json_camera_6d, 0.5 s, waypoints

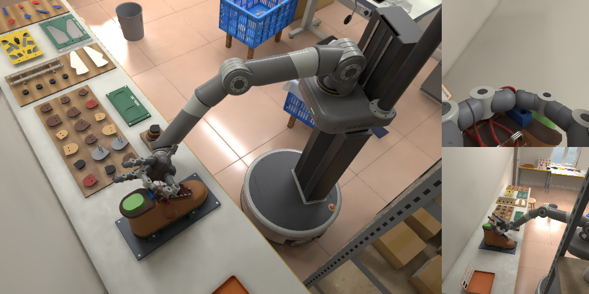R -198 133 984, 9 46 -88, -82 -46 -33, 0, tips 0 -12 158, 30 118 162, 0 8 160, -30 118 162. Base. Camera 1128, 5 -57 -82
{"arm": {"position": [-0.198, 0.133, 0.984], "rotation": [0.561, -0.757, -0.335, -0.823, -0.465, -0.327], "gripper": 0.000, "thumb": [0.000, -0.012, 0.158], "index": [0.030, 0.118, 0.162], "middle": [0.000, 0.008, 0.160], "ring": [-0.030, 0.118, 0.162]}, "base": [0.000, 0.000, 0.000]}

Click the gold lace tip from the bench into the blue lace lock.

{"arm": {"position": [-0.198, 0.133, 0.983], "rotation": [0.561, -0.757, -0.335, -0.823, -0.465, -0.326], "gripper": 0.015, "thumb": [0.000, -0.020, 0.158], "index": [0.030, 0.126, 0.156], "middle": [0.000, 0.018, 0.160], "ring": [-0.030, 0.126, 0.155]}, "base": [0.000, 0.000, 0.000]}
